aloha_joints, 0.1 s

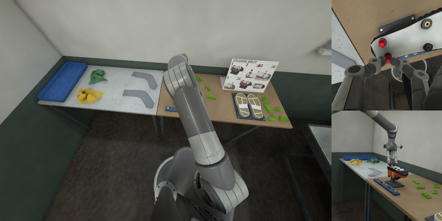R joints -55 58 -34 74 16 68 88, 607 389 187, 0 0 -100, -2 -100 0, 8, tips 0 -13 176, 30 127 155, 0 18 176, -30 126 155. Torso joints 883. Camera -1 188 935, 44 22 -87, 45 -89 0
[-0.961, 1.014, -0.592, 1.291, 0.273, 1.187, 1.540, 0.05, 0.000, -0.013, 0.176, 0.030, 0.127, 0.155, 0.000, 0.018, 0.176, -0.030, 0.126, 0.155, 0.883]

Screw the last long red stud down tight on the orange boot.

[-1.019, 1.051, -0.703, 1.300, 0.371, 1.223, 1.935, 0.00, 0.000, -0.004, 0.172, 0.030, 0.127, 0.155, 0.000, 0.011, 0.173, -0.030, 0.126, 0.155, 0.882]
